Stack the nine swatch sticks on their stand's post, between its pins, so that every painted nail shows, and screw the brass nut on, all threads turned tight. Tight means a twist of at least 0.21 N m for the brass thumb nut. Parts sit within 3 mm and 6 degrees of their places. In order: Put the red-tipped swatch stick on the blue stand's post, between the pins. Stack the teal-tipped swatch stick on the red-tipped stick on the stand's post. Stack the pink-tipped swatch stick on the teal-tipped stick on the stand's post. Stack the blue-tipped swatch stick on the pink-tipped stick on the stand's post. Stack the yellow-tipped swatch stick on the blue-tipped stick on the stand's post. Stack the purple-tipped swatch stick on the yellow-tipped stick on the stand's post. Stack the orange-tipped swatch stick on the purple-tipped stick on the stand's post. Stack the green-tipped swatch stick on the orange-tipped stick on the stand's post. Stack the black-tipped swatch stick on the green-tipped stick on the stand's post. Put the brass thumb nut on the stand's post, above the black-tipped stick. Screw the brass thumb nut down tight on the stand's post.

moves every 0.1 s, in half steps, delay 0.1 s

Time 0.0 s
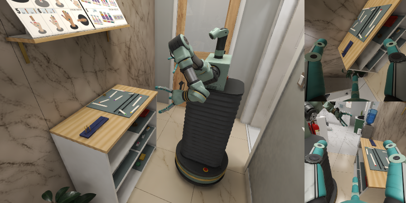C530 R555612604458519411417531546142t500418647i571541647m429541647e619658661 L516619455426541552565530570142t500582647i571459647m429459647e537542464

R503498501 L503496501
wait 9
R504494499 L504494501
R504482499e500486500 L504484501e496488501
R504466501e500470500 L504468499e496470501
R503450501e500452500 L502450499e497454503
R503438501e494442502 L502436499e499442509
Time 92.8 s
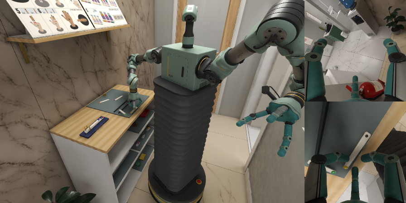C530 R464677522500600500589500455031t500476633i520512633m479511632e460597589 L587586344421541454464530588142t500582647i571459647m429459647e588510366

hold
R501508502
R503520503500502500500
R503528503e502516495
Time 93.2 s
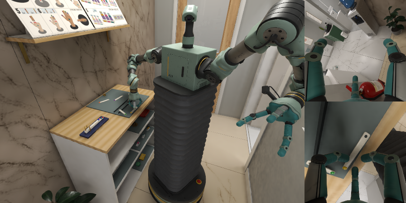C530 R464678522500600500589500455031t500476633i520512633m479511632e460598589 L587586344421541454464530588142t500582647i571459647m429459647e588510366

R503528503e496512489
R501522502e490504491
R501514502e493502492
Re494498496
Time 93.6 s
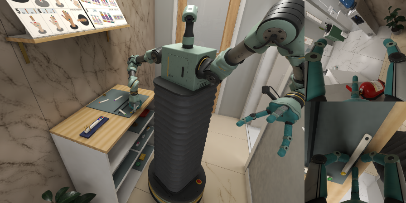C530 R464682522500600500589500454031t500476633i520512633m479511632e460600588 L587586344421541454464530588142t500582647i571459647m429459647e588510366

hold
Rt500501500
Rt500505500i496498500m504499500
Rt500506500m504498500
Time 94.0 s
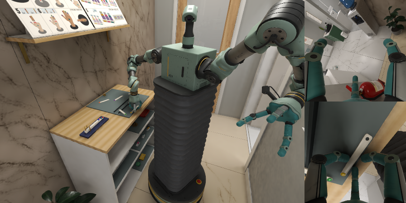C530 R464683522500600500589500454030t500477633i520511632m480511632e459599588 L588586344421541454464530588142t500582647i571459647m429459647e588510366

Ri496498500m504498500
Rt500504500i496498500m504498500
Rt500498500i496498500m504498500
Ri496497500m500500501
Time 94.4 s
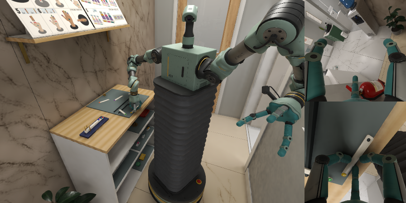C530 R464682523500600500589500454022t500481633i516510633m484510633e459599588 L588586344421541454464530588142t500582647i571459647m429459647e588510366

Ri496497500m499500500
Ri496497500
Ri496497500
Rt500501500i499499500m501499500
Rt500504499i497498498m504498498
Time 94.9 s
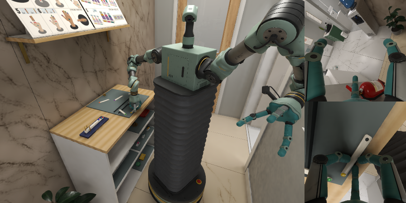C530 R464682523500600500589500454020t500479633i512507633m484509633e459599588 L588586344421541454464530588142t500582647i571459647m429459647e588510366

R498500501500500500500t500504498i497498497m505497497
Rt500504498i497497497
R500494500m503498499
R502488499t500503499i498496498m502498499
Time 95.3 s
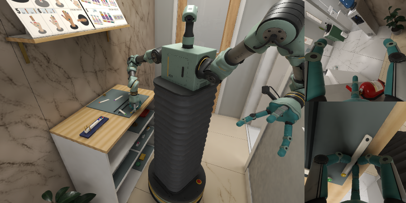C530 R464683522500600500589500454017t500480632i511508632m487509631e459599588 L587586344421541454464530588142t500582647i571459647m429459647e588510366

R503478501
R503470501
R501464502i499496499m500498500
R501466502
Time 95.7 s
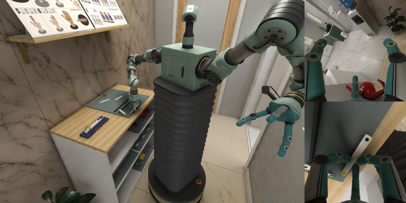C530 R464678522500600500589500454015t500480633i510508631m488508631e458596588 L588586344421541454464530588142t500582647i571459647m429459647e588510366

R501472502
R501482502
hold
hold
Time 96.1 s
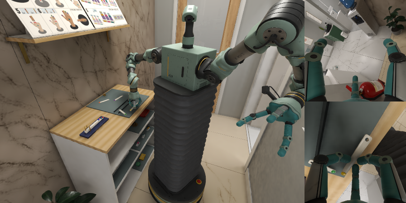C530 R464675522500600500589500454015t500480633i510508632m488508631e457594588 L587586344421541454464530588142t500582647i571459647m429459647e588510366

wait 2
Rt500504498i500496499m499498500
hold
R502498499
hold
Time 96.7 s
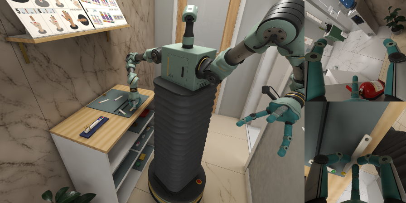C530 R464675522500600500589500454016t500480633i511507632m488508631e457594588 L587586344421541454464530588142t500582647i571459647m429459647e588510366

hold
hold
R493494498500494500500
R485488493500486500500
R467482480499466498500
